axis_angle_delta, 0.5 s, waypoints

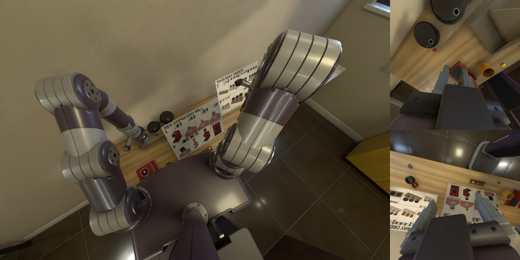R 241 -405 399, 0 0 -100, -53 85 0, 94. L 389 136 217, 1 -2 -100, -70 -71 0, 30. Base. Camera -1 -26 934, 42 -18 -89, -40 -91 0

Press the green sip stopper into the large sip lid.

right position: 0.0 -0.1 0.0; rotation: -0.39 -0.92 0.08 0.1
left position: -11.6 -16.8 -4.4; rotation: -0.03 0.03 -1.00 13.5
base: 0.0 0.0 0.0
